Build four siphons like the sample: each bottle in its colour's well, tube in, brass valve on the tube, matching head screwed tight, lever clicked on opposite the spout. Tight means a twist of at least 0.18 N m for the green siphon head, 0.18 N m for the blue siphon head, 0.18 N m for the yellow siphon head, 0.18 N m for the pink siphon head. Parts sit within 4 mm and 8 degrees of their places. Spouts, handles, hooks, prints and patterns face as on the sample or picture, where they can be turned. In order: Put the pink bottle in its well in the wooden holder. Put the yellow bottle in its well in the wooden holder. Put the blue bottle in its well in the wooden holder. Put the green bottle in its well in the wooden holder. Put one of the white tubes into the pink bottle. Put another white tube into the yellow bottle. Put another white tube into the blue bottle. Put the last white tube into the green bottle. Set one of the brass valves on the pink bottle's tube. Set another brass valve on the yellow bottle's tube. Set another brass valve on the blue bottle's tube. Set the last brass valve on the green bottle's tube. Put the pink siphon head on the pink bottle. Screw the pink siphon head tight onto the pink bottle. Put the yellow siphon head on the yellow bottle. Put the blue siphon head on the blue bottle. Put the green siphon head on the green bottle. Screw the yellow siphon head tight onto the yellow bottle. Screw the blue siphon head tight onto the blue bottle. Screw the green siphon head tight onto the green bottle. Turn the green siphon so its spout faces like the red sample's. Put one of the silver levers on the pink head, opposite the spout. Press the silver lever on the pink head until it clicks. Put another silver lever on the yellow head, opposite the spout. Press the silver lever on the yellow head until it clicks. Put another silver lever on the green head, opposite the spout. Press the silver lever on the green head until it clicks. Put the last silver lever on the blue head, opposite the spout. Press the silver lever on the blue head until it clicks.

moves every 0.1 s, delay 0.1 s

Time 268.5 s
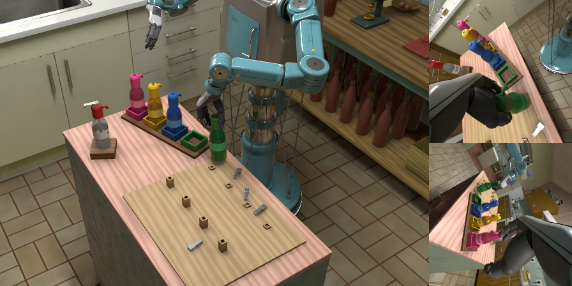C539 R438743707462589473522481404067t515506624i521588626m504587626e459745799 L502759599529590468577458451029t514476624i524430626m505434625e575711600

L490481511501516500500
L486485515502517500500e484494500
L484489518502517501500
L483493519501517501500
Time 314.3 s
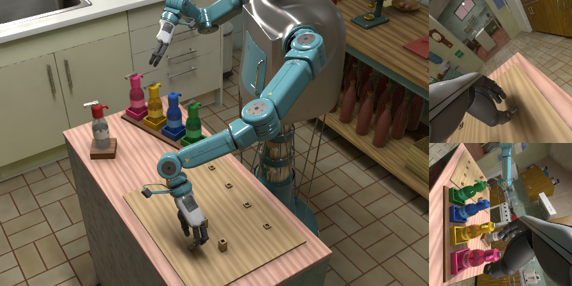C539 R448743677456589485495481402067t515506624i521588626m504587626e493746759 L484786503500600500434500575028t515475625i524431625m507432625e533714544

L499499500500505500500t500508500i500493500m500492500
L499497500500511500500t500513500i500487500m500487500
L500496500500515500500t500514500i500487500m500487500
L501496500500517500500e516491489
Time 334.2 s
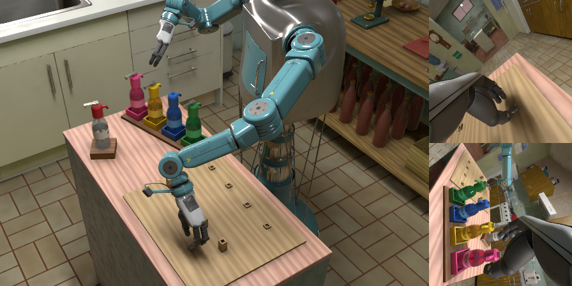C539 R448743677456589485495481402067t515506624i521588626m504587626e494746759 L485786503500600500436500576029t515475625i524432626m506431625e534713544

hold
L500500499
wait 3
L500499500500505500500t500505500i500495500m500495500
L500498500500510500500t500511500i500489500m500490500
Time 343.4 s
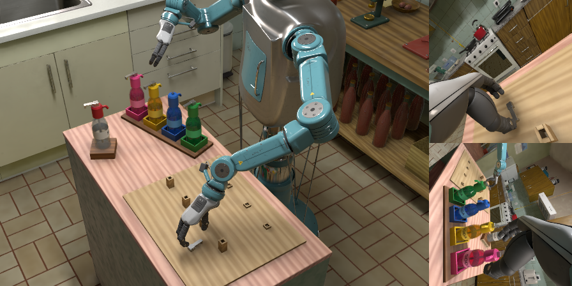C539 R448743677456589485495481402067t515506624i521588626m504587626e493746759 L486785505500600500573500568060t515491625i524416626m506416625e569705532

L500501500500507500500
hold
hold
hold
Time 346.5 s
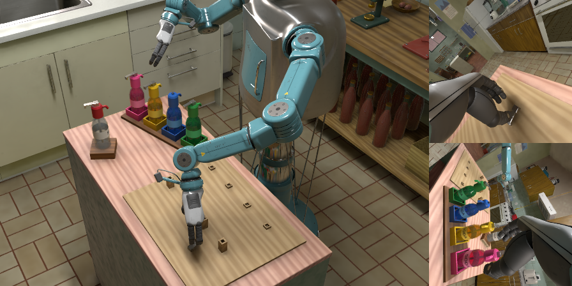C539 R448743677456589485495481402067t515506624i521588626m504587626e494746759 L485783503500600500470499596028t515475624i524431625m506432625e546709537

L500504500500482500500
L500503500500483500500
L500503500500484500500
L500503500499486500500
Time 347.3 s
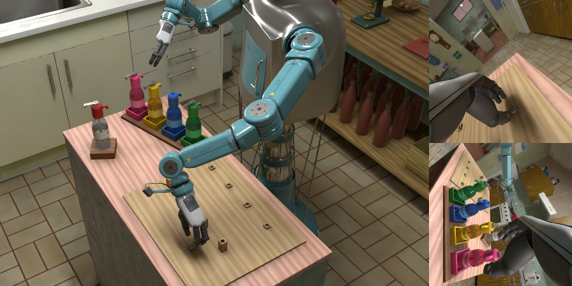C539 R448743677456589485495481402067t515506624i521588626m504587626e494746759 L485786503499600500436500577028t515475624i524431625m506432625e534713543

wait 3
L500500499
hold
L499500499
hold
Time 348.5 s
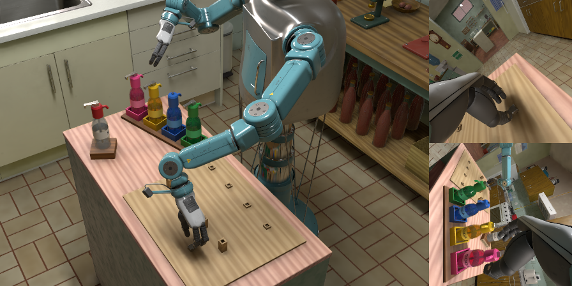C539 R448743677456589485495481402067t515506624i521588626m504587626e494746759 L485787502500600500436500577028t515475624i524431625m506432625e533714544

L500518501t500498500i500503500m500502500
L500512500t500496500i500505500m500504500
L500505500t500496500i500505500m500504500
Lt500496500i500505500m500504500
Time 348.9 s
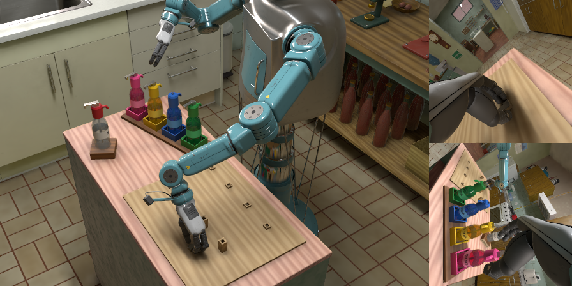C539 R448743677456589485495481402067t515506624i521588626m504587626e494746759 L485794503500600500436500577025t515473624i524434625m506433625e531718547

Lt500496500i500505500m500504500
Li500505500m500504500
Lt500497500i500505500m500505500
Lt500501500i500501500m500505500
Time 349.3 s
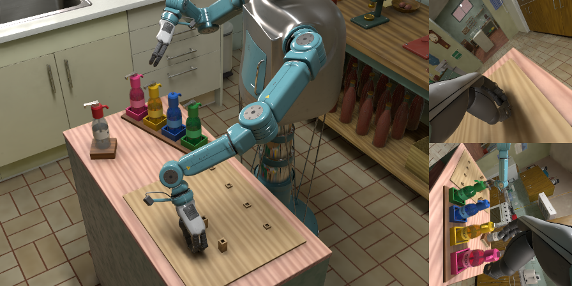C539 R448743677456589485495481402067t515506624i521588626m504587626e494746759 L485794502500600500436500577015t515469624i524440626m506438625e531718547

Lm500505500
Lt500499500i500502499m500500499
L500499500t500493499i499504499m500500499e498496499
L500493500500501500500t501489498i499506499m500501499
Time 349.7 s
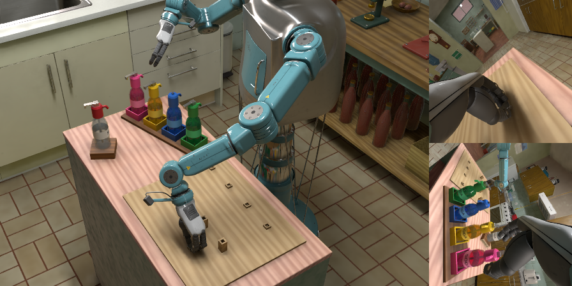C539 R448743677456589485495481402067t515506624i521588626m504587626e494746759 L485794502500600500436500577013t515470625i524441626m506443625e531718547

L499484501500503500500i499505499
L499478504500509500500i499506498m500504499
L498475509500514500500
L498476516500517500500t501492498
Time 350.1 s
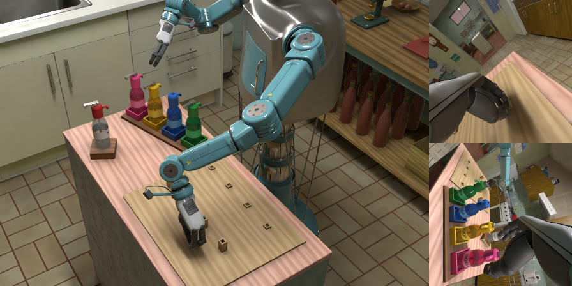C539 R448743677456589485495481402067t515506624i521588626m504587626e494746759 L484788503500600500441500581011t515467625i524441626m507441625e534713543

L497479522500519500500
L496482526501519500500
L496485528501518500500
L495488529500519500500
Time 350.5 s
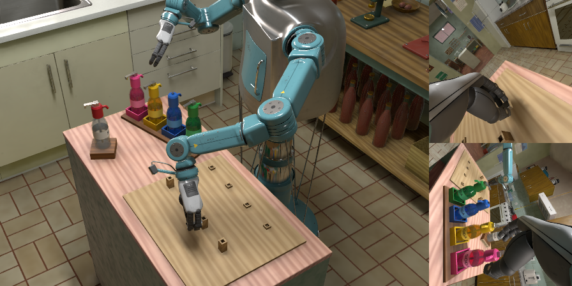C539 R448743677456589485495481402067t515506624i521588626m504587626e494746759 L483779512500600499465500594011t515468625i524442626m507442625e543708538

L495489529500519499500e508491496
L495490530501518499500e505491497
L495490530501518500500
L495490530500519500500
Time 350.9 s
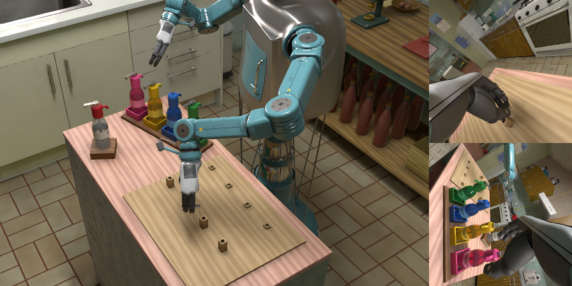C539 R448743677456589485495481402067t515506624i521588626m504587626e494746759 L481775523500600499488501599011t515468625i524442626m507442625e547704536

L495490530500519500500
L495491530501519500500
L495491529501518500500
L496490529500518500500
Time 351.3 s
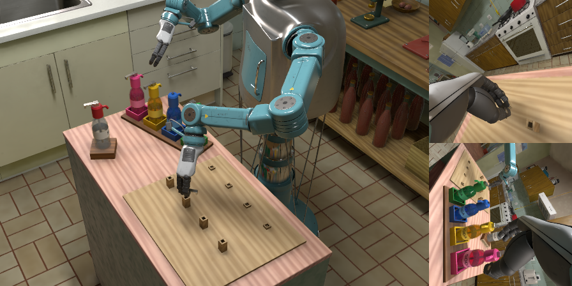C539 R448743677456589485495481402067t515506624i521588626m504587626e493746759 L479770538500600499520501598011t515468625i524442626m507442625e549703535

L495490530500519500500
L495490530501519500500e499494500
L495490530501519500500e497494501
L495490530500518500500e496495501
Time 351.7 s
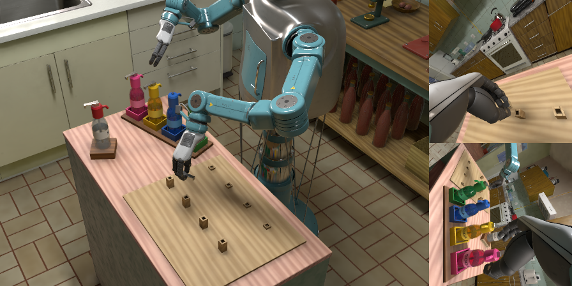C539 R448743677456589485495481402067t515506624i521588626m504587626e493746759 L477766550500600500546500589011t515468625i524442626m507442625e550701535

L495491530500518500500
L495491530500519500500
L495490530500519500500
L495490530500519500500
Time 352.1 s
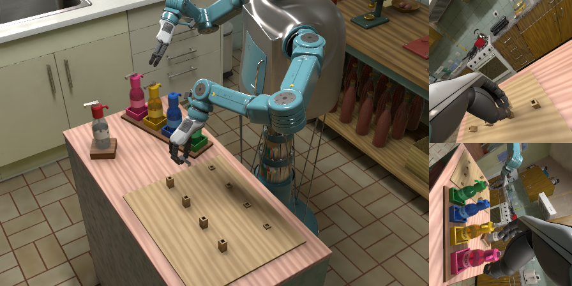C539 R448743677456589485495481402067t515506624i521588626m504587626e493746759 L475761563500600499569501573011t515468625i524442626m507442625e548700535

L495490529501519500500
L495490529501519500500
L496490530500518500500e491493503
L496490530500518500500e490493504
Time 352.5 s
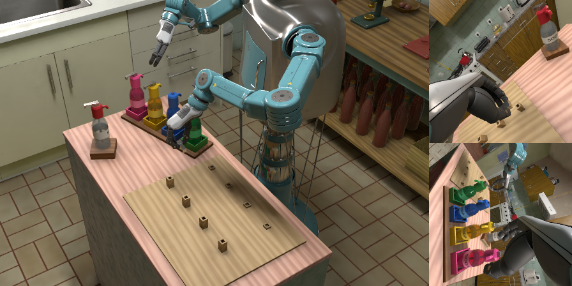C539 R448743677456589485495481402067t515506624i521588626m504587626e493746759 L473758574499600500585501553011t515468625i524442626m507442625e545698536

L495490530500519500500e490493504
L495490530501519500500
L495491530501519500500
L495490530500519500500
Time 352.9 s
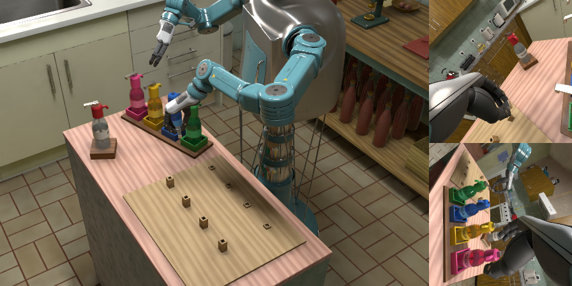C539 R448743677456589485495481402067t515506624i521588626m504587626e493746759 L471753589499600499597501525011t515468625i524442626m507442625e541695538

L495490530500518500500
L495490529500518500500
L495490529501519500500
L495490530501519500500t502491498
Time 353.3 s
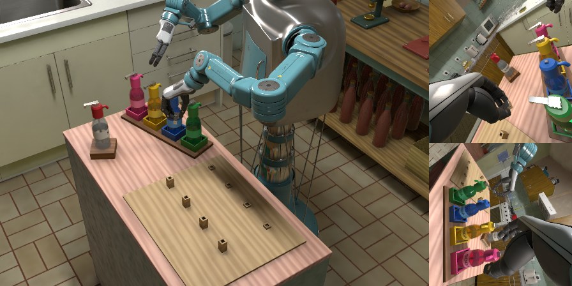C539 R448743677456589485495481402067t515506624i521588626m504587626e493746759 L469749602499600499600501497011t515468625i524442626m507442625e535694541

L495490530500518500500e484490511
L495490530500518500500
L495490530500519500500
L496491530500519500500
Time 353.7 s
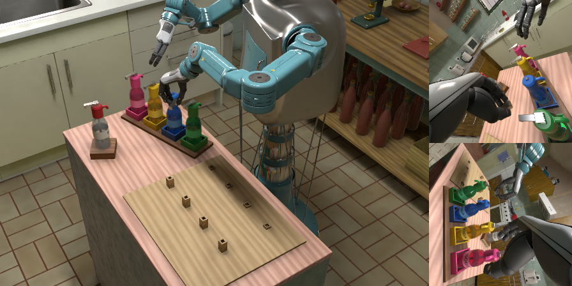C539 R448743677456589485495481402067t515506624i521588626m504587626e494746759 L467744615499600499595500470011t515468625i524442626m507442625e529690545

L495491529501519500500
L495494529501518500500
L495497528500517500500
L497503522500515500500
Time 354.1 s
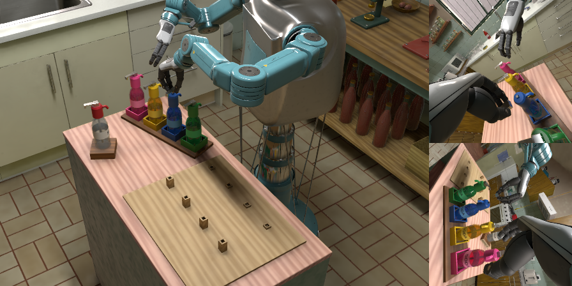C539 R448743677456589485495481402067t515506624i521588626m504587626e494746759 L465741626500600500585500447011t515468625i524442626m507442625e522689551

L498508515500511500500
L499507507501506500500
hold
L500500500
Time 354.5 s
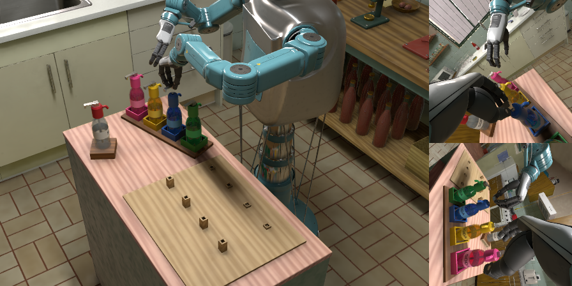C539 R448743677456589485495481402067t515506624i521588626m504587626e494746759 L464743635500600500572500431011t515468625i524442626m507442625e517691555

L500500500500500500500
L500500500
L500501500
L499508500500501500500
L498515500
L498515500
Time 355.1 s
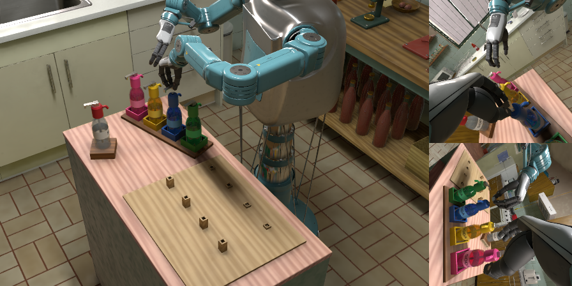C539 R448743677456589485495481402067t515506624i521588626m504587626e494746759 L464744635500600500572500430011t515468625i524442626m507442625e517692555

L499511499
L500506500e499499501
L501503500
hold
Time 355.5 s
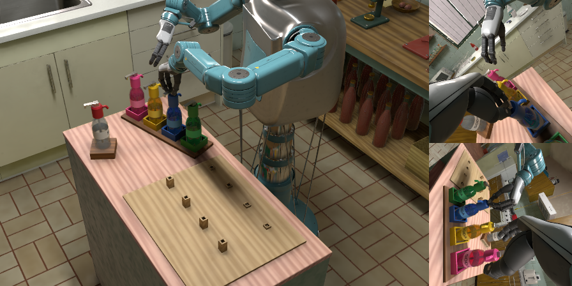C539 R448743677456589485495481402067t515506624i521588626m504587626e494746759 L464748635499600501572501430011t515468625i524442626m507443625e517694555

hold
L500497499
L501491499
L500486500
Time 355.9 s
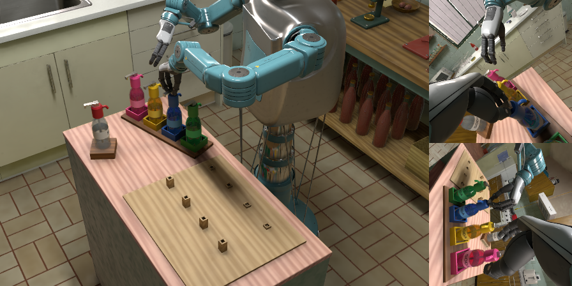C539 R448743677456589485495481402067t515506624i521588626m504587626e494746759 L464748635500600501572501430011t515468625i524442626m507443625e517693555

L500485500
L500491500
L500497500
hold
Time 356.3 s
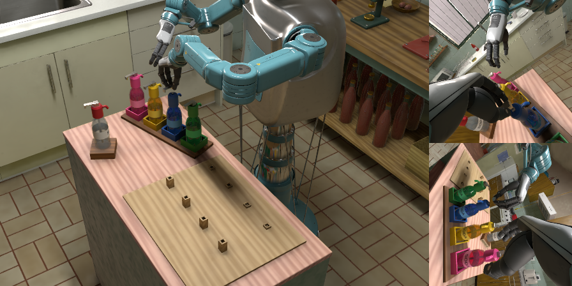C539 R448743677456589485495481402067t515506624i521588626m504587626e494746759 L464743635500600500572501430011t515468625i524442626m507442625e517690555

hold
L500508500
L500515500500501500500
L500516500
L500512500
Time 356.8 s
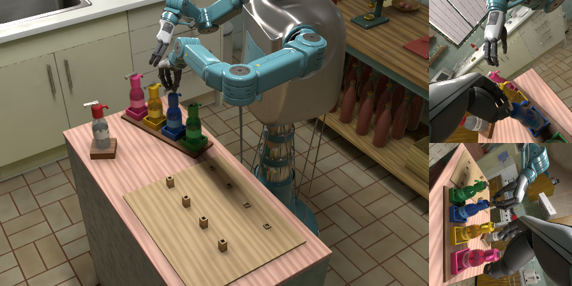C539 R448743677456589485495481402067t515506624i521588626m504587626e494746759 L464745635500600500572500430011t515468625i524442626m507442625e517692555

L500506500
Lt502491497i499504499m499502499
hold
hold
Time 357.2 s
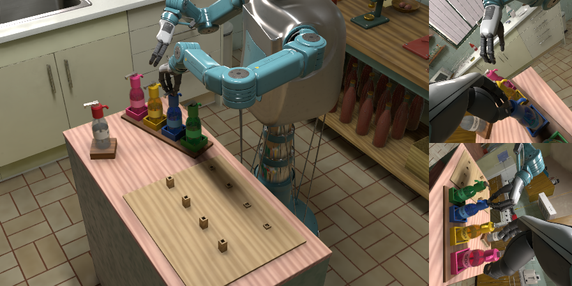C539 R448743677456589485495481402067t515506624i521588626m504587626e494746759 L464749635500600500571500430011t516468625i524442626m506442625e517694555

L500500500500501500500t500496499i500503499m500501500
Lt500501501i500501500m501500500
Li500500499m501499500
L500500500500499500500t500501500i500499500m500498500
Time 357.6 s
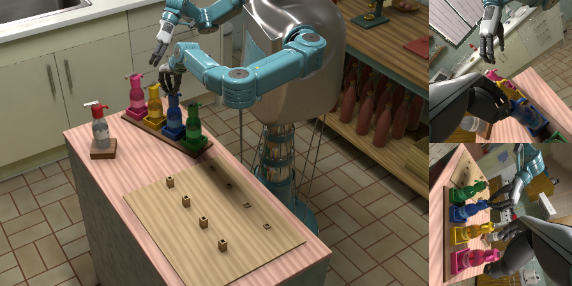C539 R448743677456589485495481402067t515506624i521588626m504587626e494746759 L464749635500600500570500429012t516469625i524441626m506442625e517694555

Lt500502500i500497500m500498500
L500498500t500503500i500497500m500497500
L500491500t500507500i500491500m500491500
L500485500500497500500t500511500i500487500m500487500
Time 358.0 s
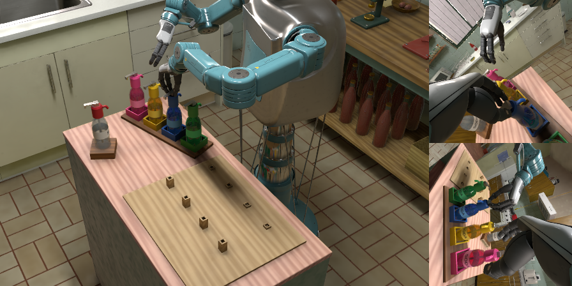C539 R448743677456589485495481402067t515506624i521588626m504587626e494746759 L464749635500600500571500430017t515471625i524438626m507439625e517694555

L500488500499485500500t500515499i500484500m500483500
L500496500499471500500t500515499i500484499m500484500
L500499501500464500500t500510499e490492512
L500500501500462500500
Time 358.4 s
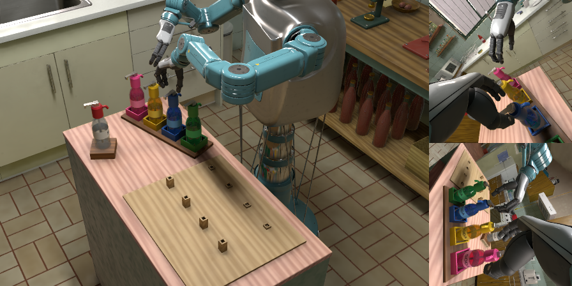C539 R448743677456589485495481402067t515506624i521588626m504587626e494746759 L464745635500600499585500447050t515486625i524421626m507421626e516691556

L500500500500462500500m500498500
L500500500500462501500
L500500500500463500500e482497527
L499500500500464500500
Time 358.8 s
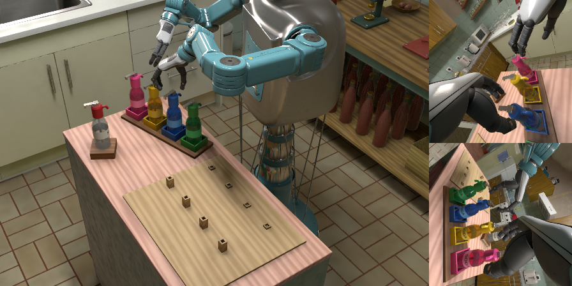C539 R448743677456589485495481402067t515506624i521588626m504587626e493746759 L464745635500600499600500500060t515491624i524416625m507416625e510689564

L494499496500472500500
L488498492500482500500
L485499489500487500500
L486501489500488500500
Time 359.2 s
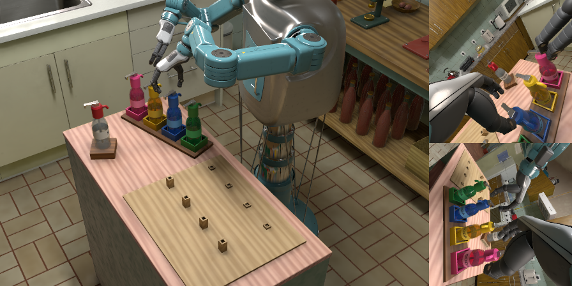C539 R448743677456589485495481402067t515506624i521588626m504587626e493746759 L462744634500600500593500538060t515491624i524415625m507416625e505689573

L489506492500490500500
L493511495500493500500
L496513497500496500500
L499514499e499505501
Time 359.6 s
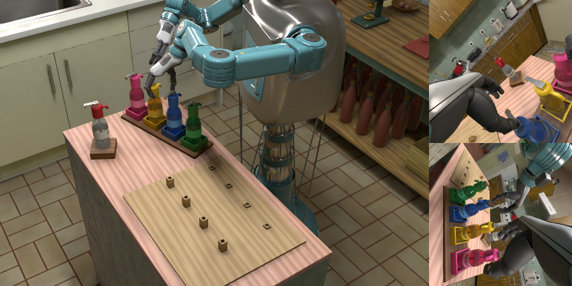C539 R448743677456589485495481402067t515506624i521588626m504587626e493746759 L456746630500600500585500553060t515491624i524415625m507416625e504691575

L501518500e499506501
L501522499t501497501
L501522499t501496501
hold
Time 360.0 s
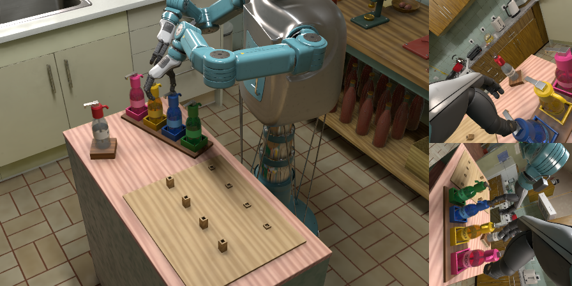C539 R448743677456588485495480402067t515506624i521588626m504587626e493746759 L456748630501600502584498554063t514494623i524415625m507416625e504692575

Lt502494502
Lt503494502
L502518499t503493502
L502509499t504493501
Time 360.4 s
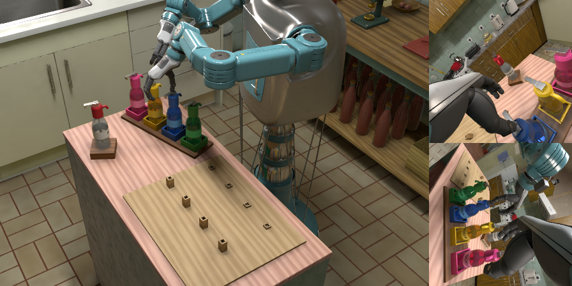C539 R448743677456588485495481402067t515506624i521588626m504587626e493746759 L455748630502600504584496554063t513494624i524415625m507416625e504692574

L502497500t504493501
L504485503t503493501
L506475507t501497500
L514473516t499502499e497482512
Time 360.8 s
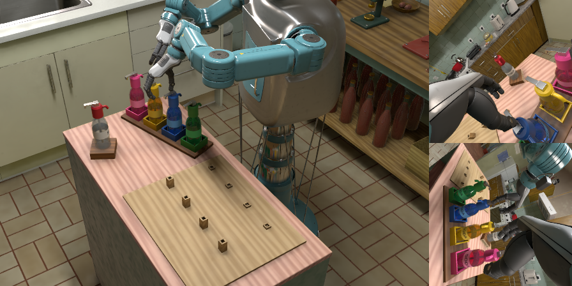C539 R448743677456589485495481402067t515506624i521588626m504587626e493746759 L456745630502600501584498554056t517487625i524415625m507416625e503690575

L519475523t498504499e496475518
L519481523t498504499e498473518
L517486521e499474519
L518489522e499477521
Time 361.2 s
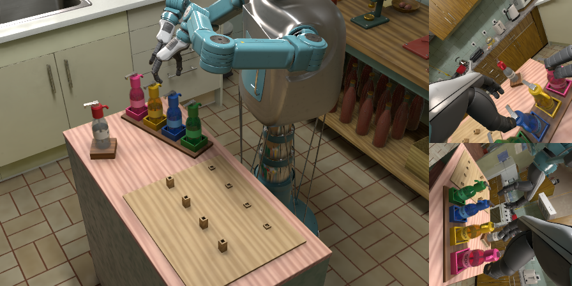C539 R448743677456589485495481402067t515506624i521588626m504587626e493746759 L463735638500600500584500554059t516490624i524415625m507416625e503681581

L519490524e500476523
L516497520e501480520
L511505513e500490514
L505506505e499499506
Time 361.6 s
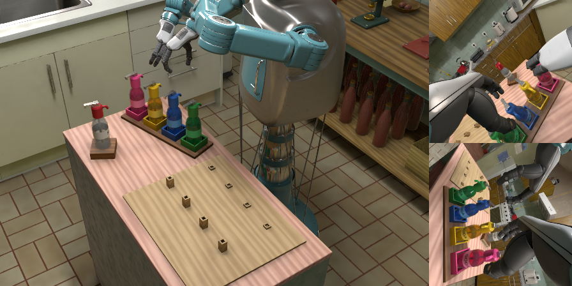C539 R448743677456589485495481402067t515506624i521588626m504587626e493746759 L471731647500600500584500554060t515491624i524415625m507416625e503671590

hold
hold
hold
hold
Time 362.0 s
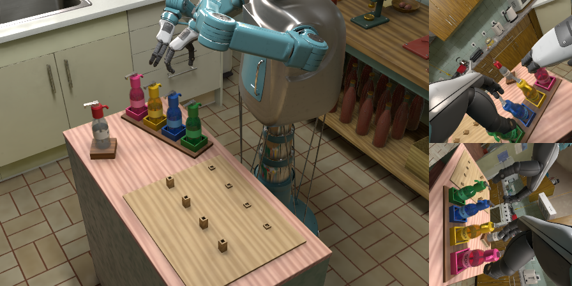C539 R448743677456589485495481402067t515506624i521588626m504587626e493746759 L472733648500600500584500554060t515491624i524415625m507416625e502671591

hold
hold
hold
hold
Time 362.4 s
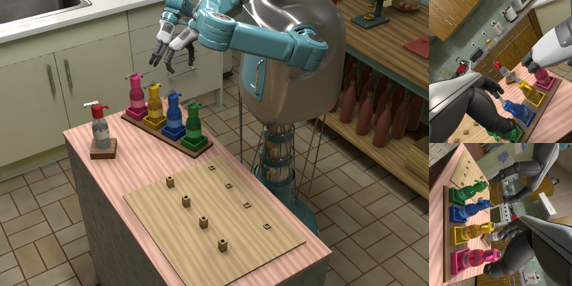C539 R448743677456589485495481402067t515506624i521588626m504587626e493746759 L472733648500600500584500554060t515491624i524415625m507416625e502671591

hold
hold
hold
hold
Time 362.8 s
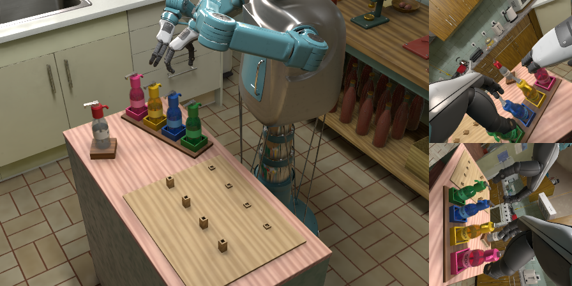C539 R448743677456589485495481402067t515506624i521588626m504587626e493746759 L472733648500600500584500554060t515491624i524415625m507416625e502671591

done
